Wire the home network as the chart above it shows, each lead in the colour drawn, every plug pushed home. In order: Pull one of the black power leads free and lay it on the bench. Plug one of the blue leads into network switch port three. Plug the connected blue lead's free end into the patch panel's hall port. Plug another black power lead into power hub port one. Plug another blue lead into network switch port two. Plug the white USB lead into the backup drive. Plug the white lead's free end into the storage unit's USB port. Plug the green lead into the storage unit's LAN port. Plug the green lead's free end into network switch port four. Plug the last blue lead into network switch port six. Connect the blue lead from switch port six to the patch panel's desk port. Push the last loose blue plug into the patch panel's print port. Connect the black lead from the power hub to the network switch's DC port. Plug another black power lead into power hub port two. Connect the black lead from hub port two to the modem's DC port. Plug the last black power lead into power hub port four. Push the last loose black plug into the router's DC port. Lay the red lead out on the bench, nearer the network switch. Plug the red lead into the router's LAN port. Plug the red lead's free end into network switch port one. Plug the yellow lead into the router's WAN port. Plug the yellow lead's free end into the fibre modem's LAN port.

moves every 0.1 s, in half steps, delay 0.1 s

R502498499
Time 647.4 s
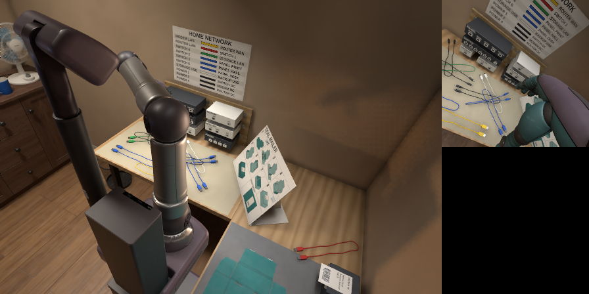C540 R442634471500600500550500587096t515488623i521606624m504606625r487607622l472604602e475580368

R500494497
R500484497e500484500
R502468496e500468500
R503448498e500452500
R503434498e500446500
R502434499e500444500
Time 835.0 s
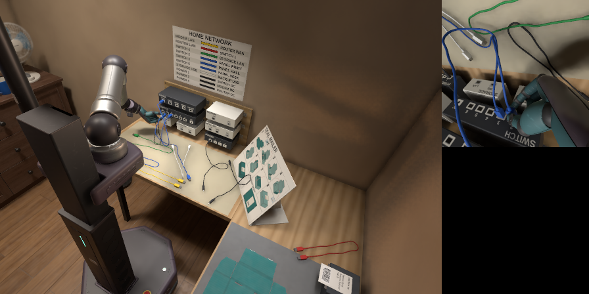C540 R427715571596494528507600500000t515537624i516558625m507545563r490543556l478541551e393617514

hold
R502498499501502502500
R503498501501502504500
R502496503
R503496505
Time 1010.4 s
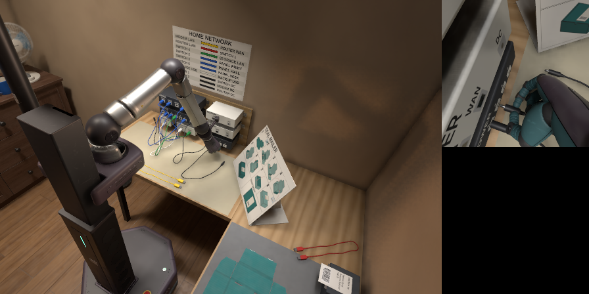C540 R505738535485575564577550460001t518535607i520556608m507545562r489544556l478542551e458606492

hold
R498500497
hold
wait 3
R500498500
R502498503
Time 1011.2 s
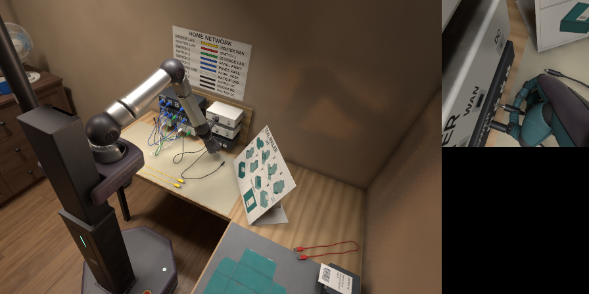C540 R505738535485575564577550460001t518535607i520556608m507545562r489544556l478542551e457607492

R503498505
R505498507
R505498507
hold
hold
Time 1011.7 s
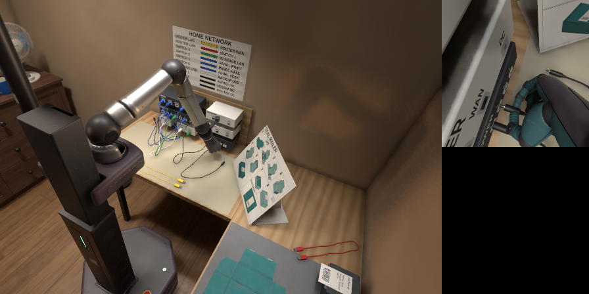C540 R506738536485575564577550460001t518535607i520556608m507545562r489544556l478542551e459607491

Rt502508496i501491494
Rt502510495i501490493m500500501
Rt503512494i502488492
R500498500t503514493i503487491
R500496500t503519489i504483487
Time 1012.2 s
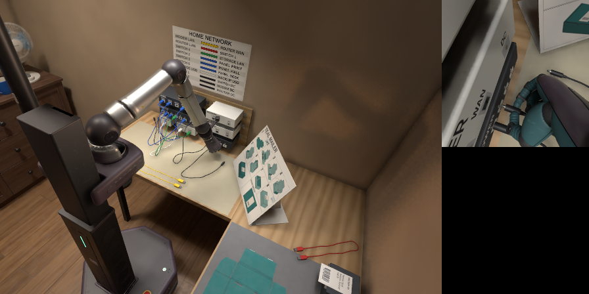C540 R506738536485575564577550460001t518535606i519556608m507545563r489544556l478542551e459607491

R501494502t503520488i504482486
R502492503i505481486
R505492507t503520488
R507494510
R509494513
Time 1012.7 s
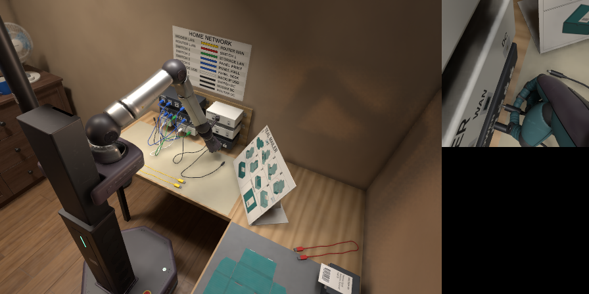C540 R506737537484575564577550460000t517536606i519556608m507545563r489544556l478542551e460606490

R509496516
R510496518
R508496519
R509494520
R509494520
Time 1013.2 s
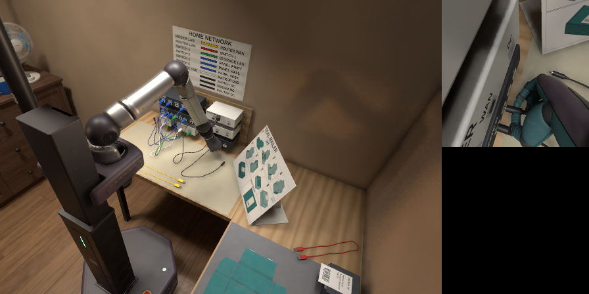C540 R507737538485576564577550460000t514536606i518556608m507545563r489544556l478542551e462607488

Rt506520488
hold
hold
R505500518514500495500
R506498520524498488500e429526573
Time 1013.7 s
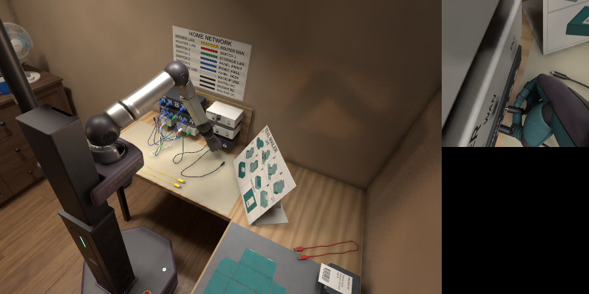C540 R508737539485575565577550460000t512536606i519556608m507545563r489544556l478542551e462608489

R509496523524498488500e430528571
R510494525
R512492524
hold
hold
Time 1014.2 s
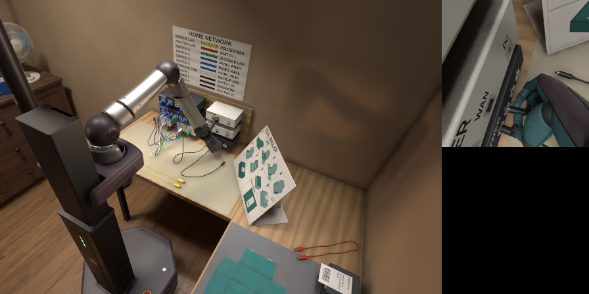C540 R508738539488569571579550465000t511536605i519556608m507545563r489544556l478542551e452611498

hold
R512492524
R511492526
R512492528
R511494526
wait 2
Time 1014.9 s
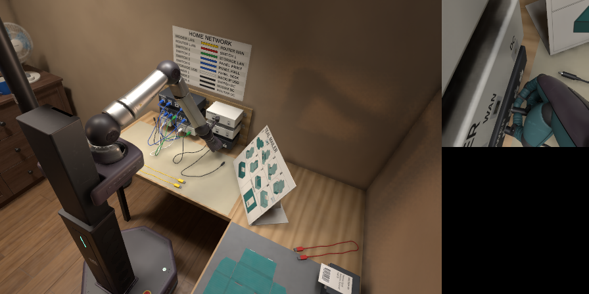C540 R509737541488569571579550465000t512536605i519555608m507545563r489544555l478542551e453611498

hold
R510494522
R512494524
R513494525
R515494529
hold
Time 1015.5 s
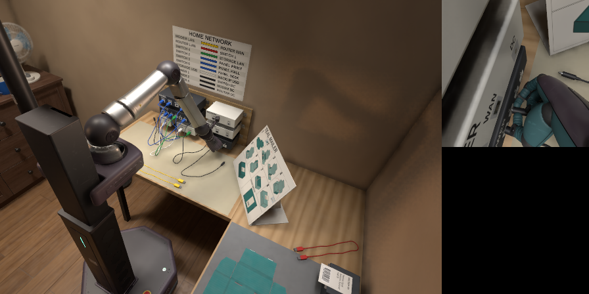C540 R509737541488570571579550464000t512536605i519555607m507545563r489544555l478542551e453612498

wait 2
R513494530
R514494531
R516494533
R517494535
Rt508520489i504482488
R517492535
hold
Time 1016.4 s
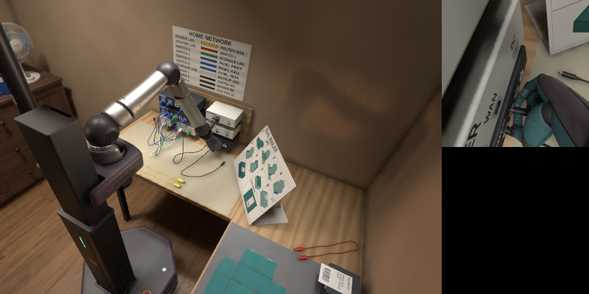C540 R509738541489570571579549464000t512536605i519555607m507545563r489544555l478542551e453612498

hold
R509496516t508518491i504484490m500499501r500499501l500500501
R500498500t506509496i501494496m500499504r500500503
R498500497t506498501i500505500m499500507r501498508l501498505
Rt505494503i499509501m499499509r500498506l501497507
R501500497t505493503i499509501m500499508r500499505l501498506
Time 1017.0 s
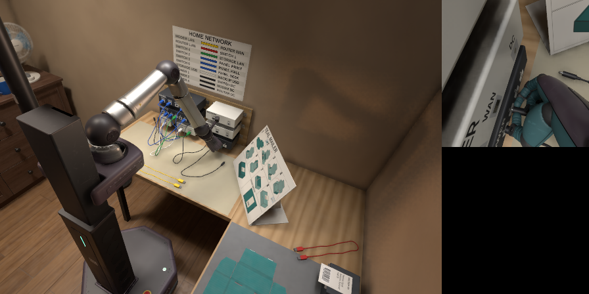C540 R509737541489569572580549465003t516533606i519559606m506544569r490541562l478540556e452612499

Rt503495501i499508502m500500507r500500504l501499504
Ri499505501
R497500502t501499499i499501500m500501505
R501498512498500501500t501501499m500500502r500499501
R504496519497500502500t500505498i501496498m500500499r500499500l500501499
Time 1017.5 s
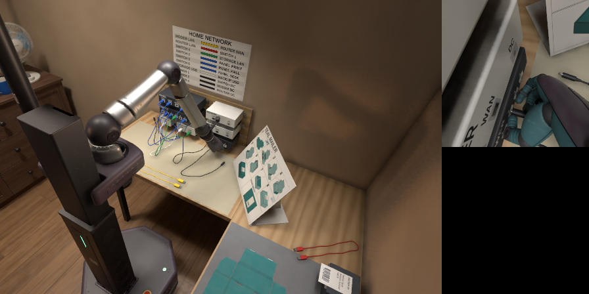C540 R509737541488569571580550465012t518528606i517566608m506544575r490541566l479539560e453611498

R502496513495500503500t500509497i501492497m500500497r500500497l500500498
R496494505495500503500t501512496i502489496m500500497l501500497
R491494494t502512496i502489496m500500497r500500497l501500497
R488496486494500502500t502509496i501494498m500500497r500500497
R486500476494500502500t501505498i500498500m500500497l500500498
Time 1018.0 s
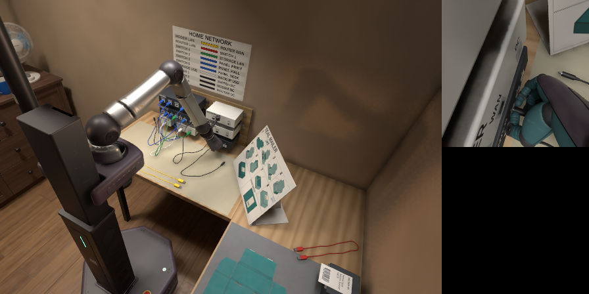C540 R508737541487572569578550463001t519536605i519559605m507544570r490541561l479539556e456609495

R485500471492500503500t499499500i499502502m500500497r500500497l500500498
R484500467493500505500t498496501i499504502m500500497l500501498
R484500470493500505500t499496501m500500499r500501499l500501500
R486500473493500505500t500495501i500503501m500499507r500500507l499501504
R486500476l500499506
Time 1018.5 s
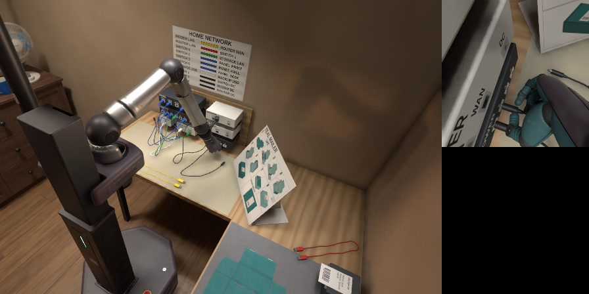C540 R505737536485574565577550461006t517532606i518563608m507543569r490541561l478540555e457606492

R489498484i500501500
R493498490498498501500
hold
hold
hold
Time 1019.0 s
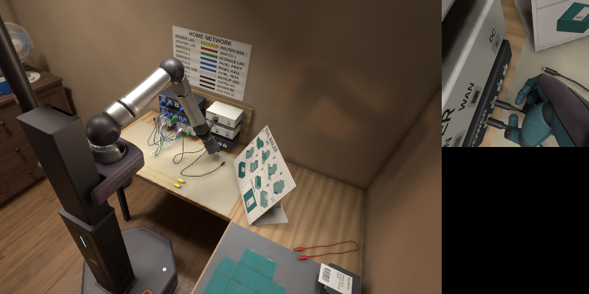C540 R504737534484575564577550461009t518530606i518564608m507543574r490541566l479539560e457605491

Rt500505500i500495500
hold
Ri501495500
Rt500502500i501495500
Ri501495500
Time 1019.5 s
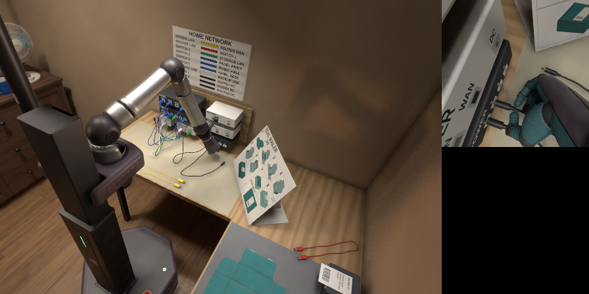C540 R504737534484575564577550461001t518535606i519558608m507543574r490541566l479539560e458605491

Rt500502500i500495500
Rt500503500i499500500
Rt500503500
Rt500503500i500502500
Rt500500499i500498499
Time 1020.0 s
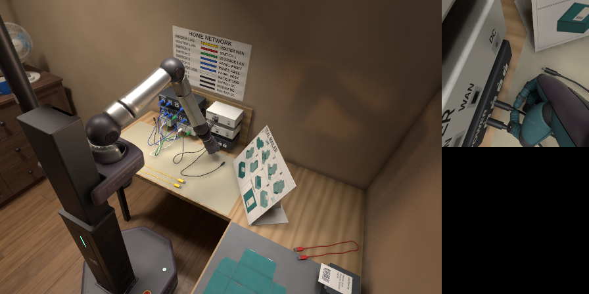C540 R504737534484575564577550461000t517538607i519556608m507543574r490541566l479539560e458605491

Rt500503498i501495498m500500498r500500498l500500499
Rm500500497r500500497l500500498
Rl501500497
Rt501503498i501495498m500500497r500500497
Rt501504498r500500497l501501498
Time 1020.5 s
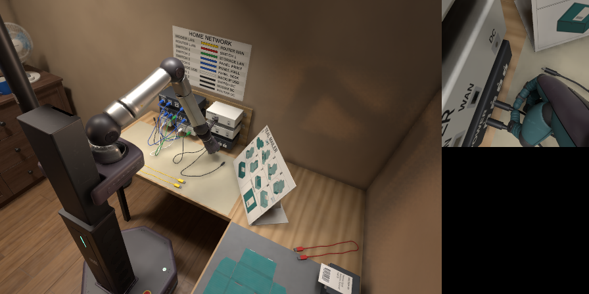C540 R504737533484575564577550461000t518538606i519554608m507543571r490540563l479539557e458605491

Rt501505497i501494497m500500497l500501498
Rt501506497i501494497r500501498
R499498503i501493496m500500497r500501498l500501498
R502498506t501507496r499501498
R504498509t501508496i502492496m500501498r499501498l500501498
R506498513i502491495m500501498r500501498l500501498
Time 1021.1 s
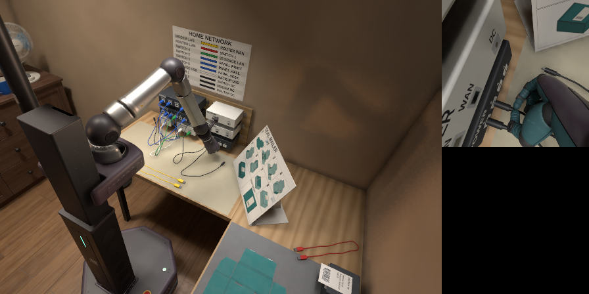C540 R504737534484575564577550460000t517538606i519554608m507543566r490542559l479541554e458605491

R506498515t502509495m500501498r500501498
R505498518
R506496520502500499500
R508496521m500501499r500501498l500500499
R508496526
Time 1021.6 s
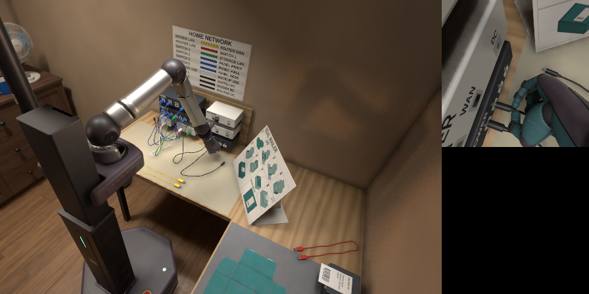C540 R505738534484576563577550460000t516538606i521555609m507545564r490543557l478542552e459606490

R508496529
R510494532
R512494535
hold
hold
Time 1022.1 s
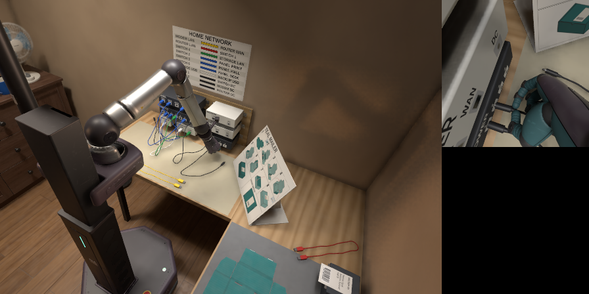C540 R505738534484576563576550459000t516537605i521554608m507545563r490543556l478542551e460607490

hold
hold
R504496517t503509496i500492496m500499500r500500501
R500498500t502503499i499498499m500498504r500499502l501498502
R498498497t501495500i498507500m500500506r500498505l501498505
